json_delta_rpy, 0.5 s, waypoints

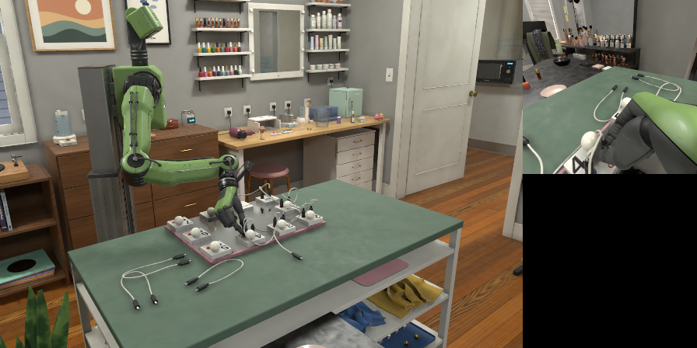R 383 -573 892, 44 -39 -81, -64 -77 2, 0, tips 15 36 125, 17 57 126, 7 45 63, -10 43 56. Base. Camera 304 -1720 1415, 12 95 -29, 99 -13 -2

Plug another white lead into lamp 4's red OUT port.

{"arm": {"position": {"x": -1.4, "y": -1.7, "z": -5.5}, "rotation": {"roll": 0.4, "pitch": 0.4, "yaw": 0.5}, "grip": 0.01, "thumb": {"thumb_x": 1.0, "thumb_y": 17.5, "thumb_z": -6.0}, "index": {"index_x": 2.0, "index_y": -17.0, "index_z": -6.0}, "middle": {"middle_x": 0.0, "middle_y": -0.3, "middle_z": 0.0}, "ring": {"ring_x": 0.0, "ring_y": 0.5, "ring_z": -0.5}}}
